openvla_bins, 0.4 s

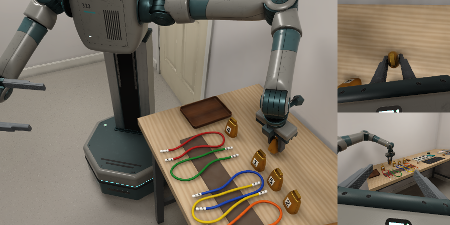R -390 -18 833, 100 8 2, -6 85 -52, 128. L 382 113 1024, 31 54 78, 56 56 -61, 33. Camera 814, 0 -74 -68

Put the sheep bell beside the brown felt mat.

128 128 128 128 128 128 255 70 102 117 128 140 141 1
